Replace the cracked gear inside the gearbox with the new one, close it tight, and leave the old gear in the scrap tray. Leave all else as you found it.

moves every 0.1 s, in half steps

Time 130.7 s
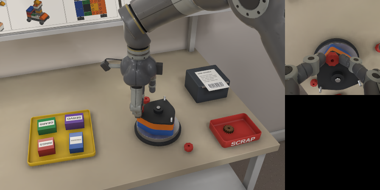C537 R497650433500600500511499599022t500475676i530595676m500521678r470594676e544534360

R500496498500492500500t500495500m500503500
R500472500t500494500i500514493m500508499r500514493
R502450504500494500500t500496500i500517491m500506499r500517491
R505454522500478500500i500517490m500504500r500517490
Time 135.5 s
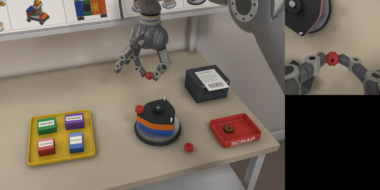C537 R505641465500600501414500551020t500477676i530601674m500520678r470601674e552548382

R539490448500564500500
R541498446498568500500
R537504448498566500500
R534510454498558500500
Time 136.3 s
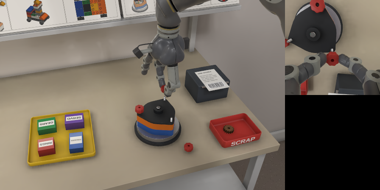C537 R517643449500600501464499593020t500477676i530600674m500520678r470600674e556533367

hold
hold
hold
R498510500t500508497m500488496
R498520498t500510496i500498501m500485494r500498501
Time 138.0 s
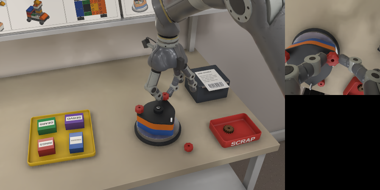C537 R517650449500600500584500554019t500478675i530595676m500520678r470595676e543538364

R498498498500560500500
hold
hold
hold
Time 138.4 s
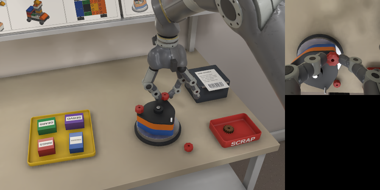C537 R517650449500600500596500529019t500478675i530595676m500520678r470595676e541538363

R498498500500496500500t500505498m500492497
R498498500500494500500t500499500m500499500
R498498498500492500500t500498500m500501500
R500500498500490500500t500497500m500502500
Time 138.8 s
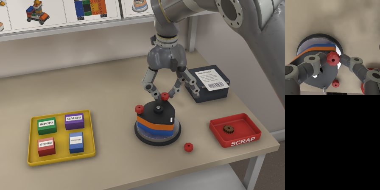C537 R516649449500600501595499532022t500477675i530595676m500523679r470595676e541538363

R500500500498492500500t500496500m500503499
R500496500498494500500t500493500i500508496m500506499r500508496
R500474500500496500500i500517491m500506499r500517491
R502452498500494500500i500522486m500503500r500522486
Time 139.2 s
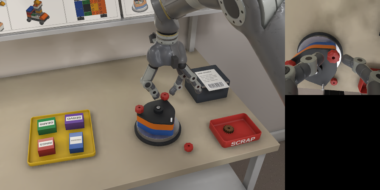C537 R516646449500600500593500537035t500471676i530607670m500529678r470607670e542538363

R506458492500474500500i500518487r500518487
R507478486500448500500i500511491r500511491
R511490479500426500500i500508494r500508494
R515490475500412500500
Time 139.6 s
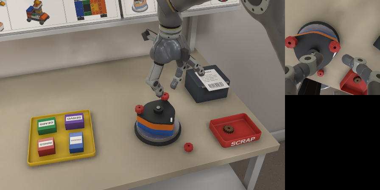C537 R518641445500600501568499574036t500470676i530623658m500529678r470623658e548533360

R515490471498408500500i500503498r500503498
R515492471498408500500
R513496473500408500500
R515496473500406500500
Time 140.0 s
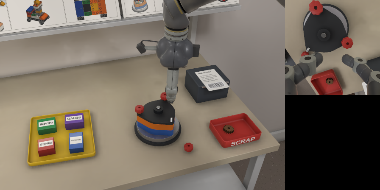C537 R521639439500600501502499600036t500469676i530624658m500529678r470624658e556527358

R515496471498406500500i500501499r500501499
R513496473498408500500
R515498473500408500500
R515500471500408500500i500502498r500502498
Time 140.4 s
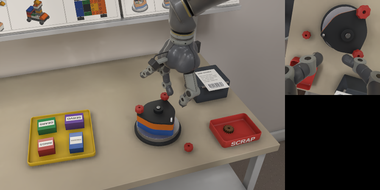C537 R524639433499600500435499576036t500469676i530623659m500529678r470623659e564524355

R515500471500408498500
R513500473500406498500
R513500473498406500500
R515502473498408500500
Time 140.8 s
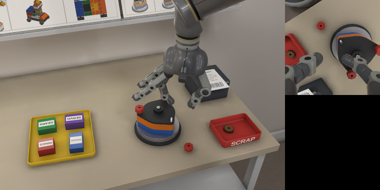C537 R527639427500600500401500514036t500469676i530623659m500529678r470623659e569521353

R515502473500408500500i500503497
R515504471500408500500r500503497
R515504471500408500500
R515506473500408500500
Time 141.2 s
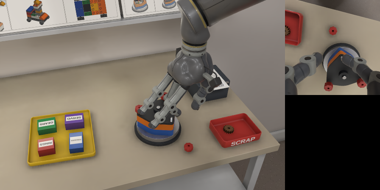C537 R531640421499600500416500445036t500469676i530622659m500529678r470623659e574519349

R513508473500408498500
R513510473500410498500
R511510477500422500500
R509518482498438500500e500498496
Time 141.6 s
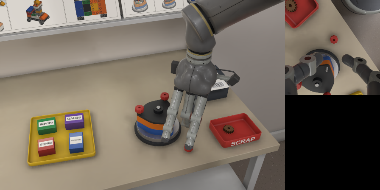C537 R533642415500600500466500406036t500469676i530622659m500529678r470622659e578517347

R505558490498464500500
R500592498
R500566502
R502520498
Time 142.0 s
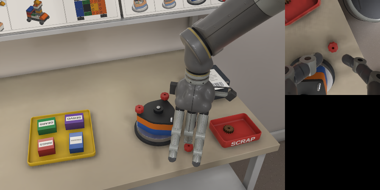C537 R534656415500600499476499403036t500469676i530622659m500529678r470622659e574520354

hold
R500500500
R498504502500498500500
R500512498502488500500
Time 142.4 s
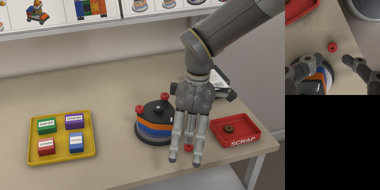C537 R534656414500600500478500403036t500469676i530622659m500529678r470622659e574520354

R502524496502478500500
R502546496500484500500
R500560500
R500552500
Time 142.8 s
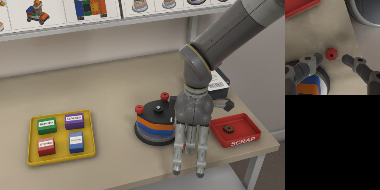C537 R534667414500600500487500401036t500469675i530622659m500529678r470622659e572523360

R500532498
R502514498
hold
hold
Rt500503500i500502498m500496500r500502498
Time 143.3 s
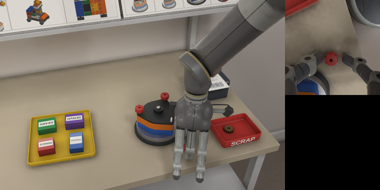C537 R534670413500600500487500401036t500469675i530622659m500529678r470622659e571525362

Rt500504500m500495500
Rt500504500m500495500
Rt500504500i500503497m500495500r500503497
Rt500504500m500495500
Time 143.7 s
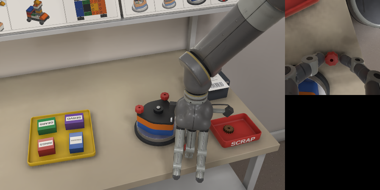C537 R534670413500600500487500401026t500473675i530621660m500523678r470621660e571525362

Rt500504500m500495500
Rt500504500m500495500
Rt500501499i500503497m500496498r500503497
Rt500503499i500499500m500492497r500499500
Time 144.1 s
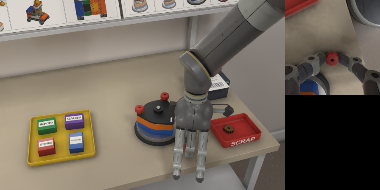C537 R534670413500600500487500401022t500476676i530621661m500520679r470621661e571525362

Ri500496503m500493497r500496503
R500498500t500505499i500495504m500493498r500495504
R500484500i500497502r500497502
R500466502i500499501r500499501
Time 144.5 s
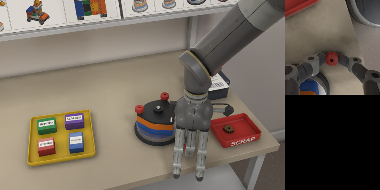C537 R534669414500600500487500401021t500476676i530611668m500520678r470611668e572524361

R500436502
R500408500
R500396498
R500404498i500499500r500499500
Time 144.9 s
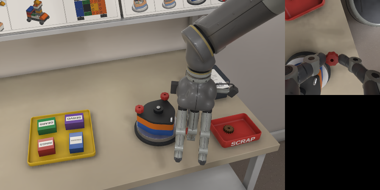C537 R534650413500600501487501401021t500476676i530612668m500520678r470612668e577518350

R500442502
R500480502
hold
hold
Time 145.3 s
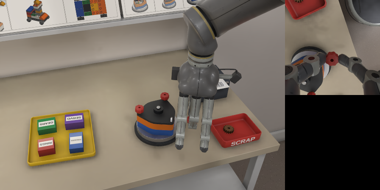C537 R534643414500600500487500401021t500476676i530605672m500520678r470605672e578517346

R496498502500524500500
R492496504500552500500
R490496506498572500500
R490496508500586500500
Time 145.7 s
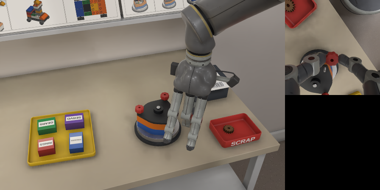C537 R532642415500600500454500411021t500476676i530604673m500520678r470604672e577517346

R491496510500590500500
R488496509500590500500
R490498508500590500500
R490498508500590500500
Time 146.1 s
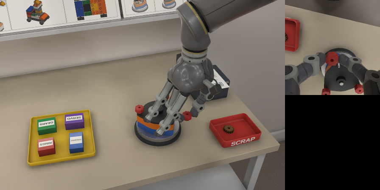C537 R530641417500600500407500462021t500476676i530604673m500520678r470604673e574518347

R488498509500590500500
R488500509500590500500
R489500511500592500500
R489500511500592500500e478504499
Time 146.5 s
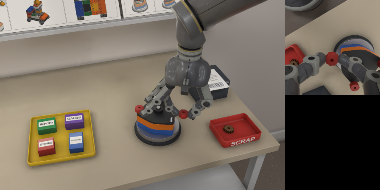C537 R527641419500600500405500531021t500476676i530604673m500520678r470604673e571519348

R488500509500590500500
R488500507500590500500
R490500508502590500500
R488502509502590500500
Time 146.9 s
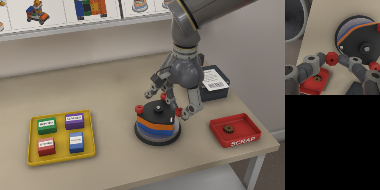C537 R525641421500600500448500585021t500476676i530604673m500520678r470604673e567520348

R488502509500590502500
R491502510500592502500
R491502510500592500500
R488504509500588500500
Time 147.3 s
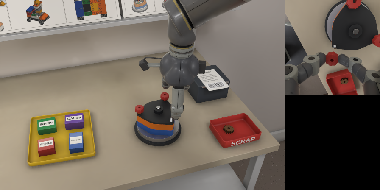C537 R523642423500600500516500599021t500476676i530604673m500520678r470604673e562521349

R488506507500576500500
R492504506500560500500
R496502504502534500500
hold
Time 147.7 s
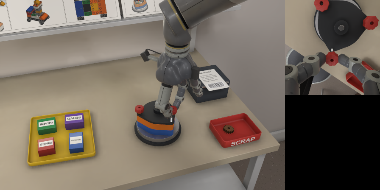C537 R521643425500600500558500582021t500476676i530604673m500520678r470604673e559522349

hold
R502500500500500500500
hold
R500502500t500506498i500507496m500491497
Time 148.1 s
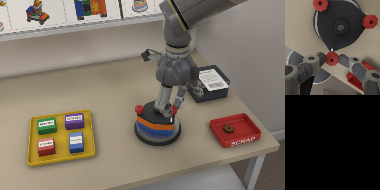C537 R521643424500600501558499581021t500476676i530605672m500520678r470604673e559522349

R498510500t500509497i500506496m500486495r500506496
R498520502i500504497r500505497
R500522502498502500500t500510497i500499500m500486495r500504497
R502518500i500496502r500502498
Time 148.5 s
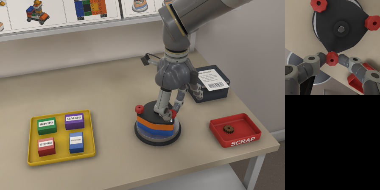C537 R521647425500600500559500581019t500477675i530608670m500519678r470607671e558523351

R500516500i500494503
R500516500502506500500t500509497i500493504r500496502
R500510500502544500500i500493504r500493504
R500504500500586502500
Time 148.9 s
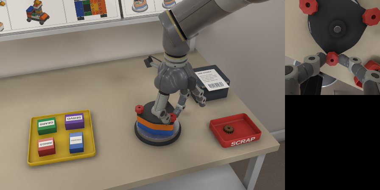C537 R521650425500600500576500564019t500477675i530600674m500519678r470603673e556524351

R500500502500604502500i500496502r500494503
R500500502500606500500
R498498502500606500500e469508482
R498498502500606500500i500498500r500497501
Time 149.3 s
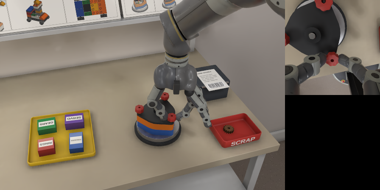C537 R521650425500600500600500498019t500477675i530597675m500520678r470599675e550526348

R498500502500606500500
R498500502500598500500i500498501m500485495r500497501
R498498502500560500500
R498498502502520500500
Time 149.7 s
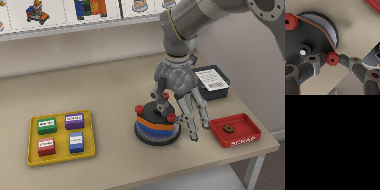C537 R521650424500600500576500435019t500478675i530595676m500520678r470595676e545527345

hold
hold
R498500502500496500500t500506498m500488496
R500500502500492500500t500502499m500496499
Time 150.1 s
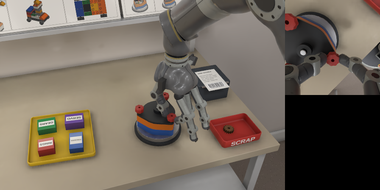C537 R521650424500600500577500436020t500478675i530595677m500521678r470595676e545527345

R500498502500492500500t500499500m500501500
R500498502500492500500t500498500m500502500
R500500502500492500500t500497500m500503500
R500496500500492500500t500495500m500503500
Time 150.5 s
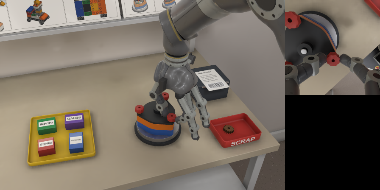C537 R521650425500600500580500441025t500475675i530595677m500524679r470595676e545527345

R500474500t500494500i500515492m500506499r500514493
R500452500t500497500i500519490m500503499r500520489
R506462502500502500500t500490500i500516490m500510499r500522486
R510484503500504500500t500483500i500513491m500517500r500515489
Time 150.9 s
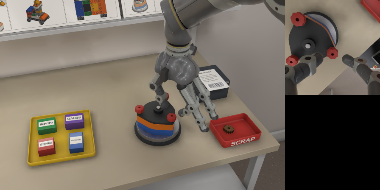C537 R522642425500600500581500441041t500467676i530612667m500532678r470616664e548525343

R512496505500504500500t500476500i500511491m500523500r500510492
R516496507500506500500t500473500i500510492m500526500r500506495
R518496507500506500500t500471500m500527500
R518498507498506500500t500472500m500527500r500502498
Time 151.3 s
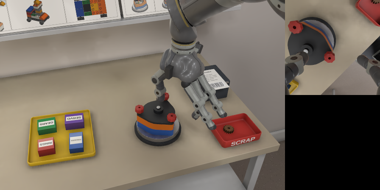C537 R525641427500600500578500438104t500437676i530623659m500564679r470624658e550524343

R516498507498506500500t500471500m500527500
R516498509500508500500t500474499i500501499m500522499
R518500507500508500500t500484499
R518500507500506500500t500492499
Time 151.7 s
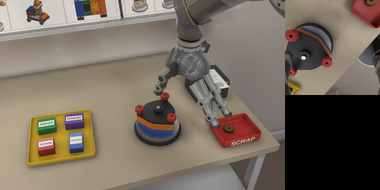C537 R529641428500600499574500433152t500409676i530623658m500590678r470624657e550524344

R518502507500506500500i500502498
R516502507500506500500t500499500i500502498
R516502507500506500500
R516504509502506500500
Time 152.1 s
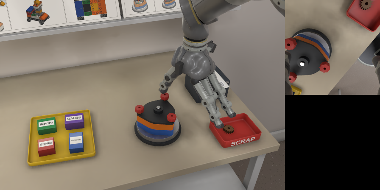C537 R533642430500600500571500430152t500407676i530623659m500590678r470624657e551525345

R516506507502506500500i500503497
R512506505500504500500
hold
R500502500
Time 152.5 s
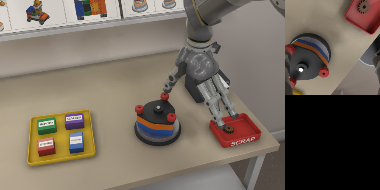C537 R535643431500600500570500428152t500407676i530623659m500590678r470624657e551525346

hold
hold
hold
R504518498
R502534494
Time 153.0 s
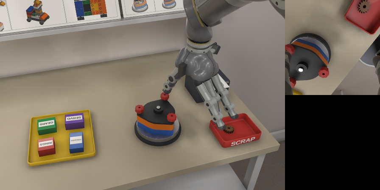C537 R535644430499600500570500428152t500407676i530623659m500590678r470624657e550525347

R483528489
R465512490
R463510514
R478508541
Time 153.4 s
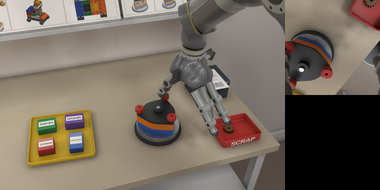C537 R530647431498600502569502428152t500406675i530623659m500590678r470624657e548527347

R514508541t500501501
R543508526496500496500t500501501
R548506490
R534504460t500506502
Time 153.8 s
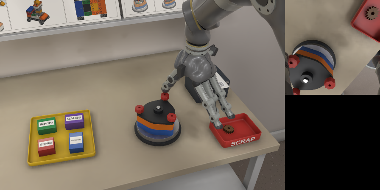C537 R536648436499600501569501428152t500401673i530623659m500590678r470624657e548528351

R497502448t500509503
R464504458t500511504
R450506493t500509504
R457508524t500507503
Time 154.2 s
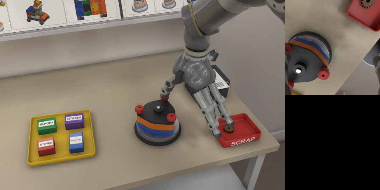C537 R531647430499600502568502427152t500408675i530623659m500590678r470624657e548526346

R488508543t500505503
R520510541
R543510516t500502501
R549510485t500502501
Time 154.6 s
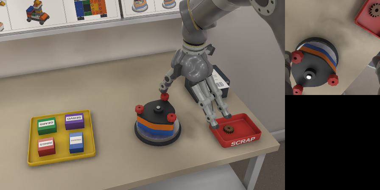C537 R533647436498600502570503428152t500408676i530623659m500590678r470624657e548528351

R528508459
R493508448
R462506468
R450506499t500507503
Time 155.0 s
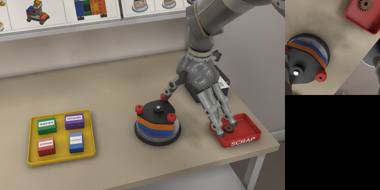C537 R534648429498600502569503427152t500407676i530623659m500590678r470624657e550525346

R465508530
R492510546
R528510537
R551510513t500502501
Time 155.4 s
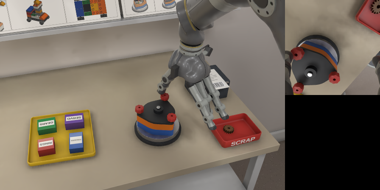C537 R531647436498600502570503428152t500409677i530623659m500590678r470624657e547528351

R545510478t500502501
R522508453t500504502
R484506453
R455506472
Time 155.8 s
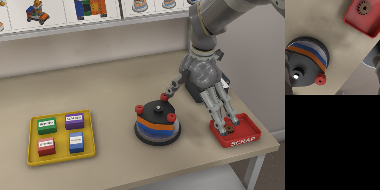C537 R536648430498600502569503427152t500406676i530623659m500590678r470625657e550525347

R450508509t500505502
R466510536
R504510546
R536510534
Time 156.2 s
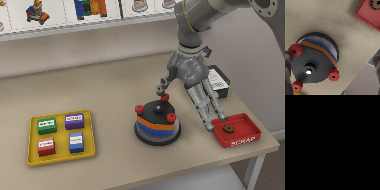C537 R530648435498600502569503428152t500410677i530623659m500590678r470625657e546528350

R548510504t500501500
R543510470t500502501
R512506451t500504502
R478504453
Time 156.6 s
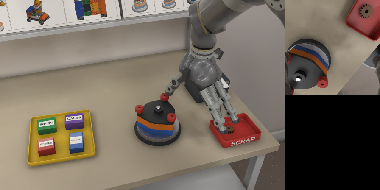C537 R537648431498600502569503428152t500404674i530623659m500590678r470625657e550526348

R453506482t500507503
R451508515t500506503
R476508537
R510510546
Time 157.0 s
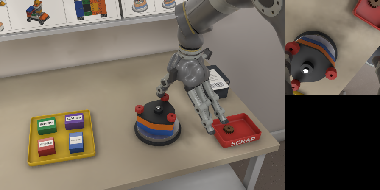C537 R529648433498600502569502427152t500409677i530623659m500590678r470625657e546528349

R539510526
R552508497
R536506464
R507506450
